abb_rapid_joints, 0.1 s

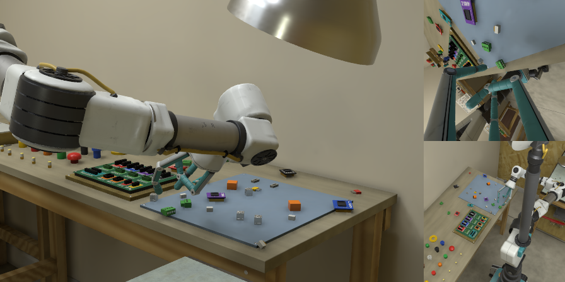R joints 115 109 -121 97 -53 84 -42, 335 -423 50, 7 70 -71, -89 -27 -35, 52, tips 0 -27 200, -38 -22 123, -23 13 200. Torso joints 280. Base. Camera -448 -1244 418, 72 66 -22, 67 -74 2
MoveAbsJ [114.7,109.0,-121.3,96.6,-53.0,84.3,-41.8], vmax, fine, tool0;
g_MoveTo 52.3;
Set_thumb [0.0,-26.7,199.8];
Set_index [-38.1,-22.2,122.8];
Set_middle [-23.3,13.5,199.6];
Set_torso [280.2];
Set_base [0.0,0.0,0.0];

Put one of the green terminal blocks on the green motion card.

MoveAbsJ [114.0,108.5,-123.6,96.1,-52.7,82.1,-43.8], vmax, fine, tool0;
g_MoveTo 52.1;
Set_thumb [0.0,-26.7,199.1];
Set_index [-37.7,-22.2,123.1];
Set_middle [-23.3,13.5,199.5];
Set_base [0.1,0.0,0.0];
